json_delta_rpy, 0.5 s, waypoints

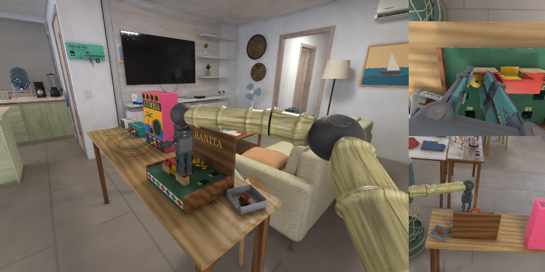R 839 -52 68, 0 0 -100, 97 25 0, 24. Base. Camera 142 -16 432, 94 -16 -30, -17 -99 0

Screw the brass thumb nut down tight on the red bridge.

{"arm": {"position": {"x": 0.2, "y": -0.3, "z": -0.2}, "rotation": {"roll": 0.2, "pitch": 0.0, "yaw": -3.8}, "grip": 0.35}, "base": {"forward": -0.1, "left": 0.0, "turn_left": 0.0}}
